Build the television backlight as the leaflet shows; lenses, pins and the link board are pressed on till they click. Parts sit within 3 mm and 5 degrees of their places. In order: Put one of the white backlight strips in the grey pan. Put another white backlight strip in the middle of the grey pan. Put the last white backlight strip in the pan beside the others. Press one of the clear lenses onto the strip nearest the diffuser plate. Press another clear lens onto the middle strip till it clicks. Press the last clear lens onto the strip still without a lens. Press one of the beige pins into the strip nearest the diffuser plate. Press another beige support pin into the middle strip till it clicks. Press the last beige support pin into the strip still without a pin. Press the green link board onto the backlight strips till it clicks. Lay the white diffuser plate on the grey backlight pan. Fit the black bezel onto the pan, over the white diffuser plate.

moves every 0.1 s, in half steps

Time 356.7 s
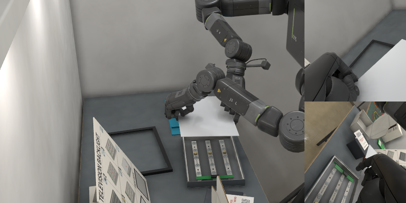C527 R556710626476597498501499400062t516493623i516597625m506543574r490541566l478539560e545645725 L510709624496598520596510473000t521456580i518455623m506457574r490460566l478461560e592686557

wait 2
Ri498500500
hold
R494506502i498499500 L506510504
R496526502 L502528504
R496548502i497499500 L502552504
R496568504 L500570504
R494580502i498499500 L502582504
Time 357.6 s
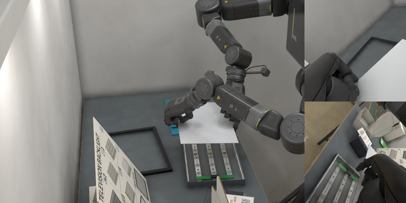C527 R556718626476597498501499400062t515493623i515597626m506543574r490541566l478539560e546652724 L509718624496598520596510472000t521456580i518457622m506457574r490460566l478461560e594689558

R494586502 L502588502
R492584501i499499500e513556493 L502586502
R492574501e513548493 L502578502
R492562501t496500500e511538493 L504566502500502502500
R494550502i499500500 L504554502
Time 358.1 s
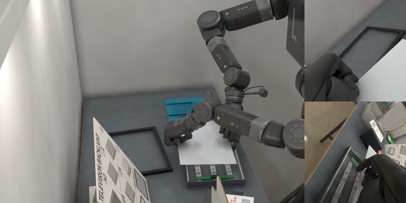C527 R555737626476597499501499400062t515492623i515596626m506543574r490541566l478539560e549665723 L508737624496598520595510472000t521456580i518457622m506457574r490460566l478461560e597695561

R496534502t497501500 L504536502
R496516502 L506518504
Ri499500500 L506506502
Rt497500500i500499500
Ri500499500
Ri499500500
